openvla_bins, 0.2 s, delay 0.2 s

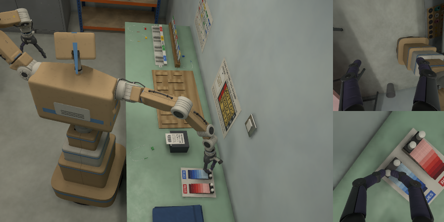R 260 352 1656, 9 80 60, -75 45 -48, 9, tips 0 -14 145, 0 12 145. L -845 -363 1758, -15 60 79, 98 22 2, 126, tips 0 75 146, 0 -74 147. Base. Camera 1528, 15 -60 -79

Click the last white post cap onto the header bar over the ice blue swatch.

128 128 128 128 128 128 27 128 121 130 128 138 131 128 128 128 128 128 128 255 128 128 128 128 128 128 128 128 128
